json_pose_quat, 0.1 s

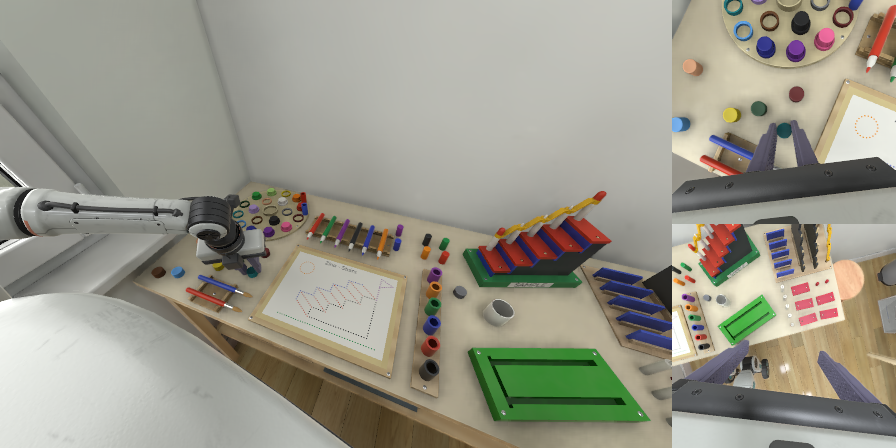R 329 -419 1107, 17 -4 -98, -26 -97 0, 128. L 349 414 774, 22 18 -96, 64 -77 0, 26. Base. Head 29 43. Camera 143 40 1277, 64 35 -68, 48 -88 0
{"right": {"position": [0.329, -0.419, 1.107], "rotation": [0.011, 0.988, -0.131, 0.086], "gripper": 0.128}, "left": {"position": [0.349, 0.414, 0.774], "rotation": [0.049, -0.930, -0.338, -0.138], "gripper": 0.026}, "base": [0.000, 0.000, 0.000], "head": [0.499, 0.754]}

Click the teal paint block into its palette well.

{"right": {"position": [0.328, -0.419, 1.107]}, "left": {"position": [0.349, 0.414, 0.779], "gripper": 0.000}, "head": [0.497, 0.754]}
